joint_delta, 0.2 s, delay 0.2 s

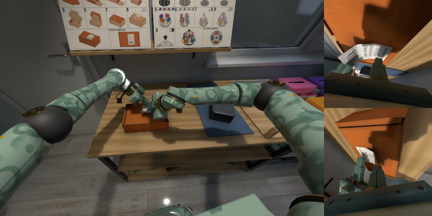R joints 89 38 -92 113 -149 62 161, 554 -51 127, 51 42 -75, -85 15 -50, 0. L joints 90 0 -85 35 139 -82 -49, 625 -57 107, -10 -60 -79, 99 -15 -1, 0. Torso joints 255. Base. Head -14 46. Camera 180 -20 531, 67 -17 -72, -25 -97 0

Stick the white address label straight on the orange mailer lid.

R491499505497495500497520 L482482505463493504473500 B500500500
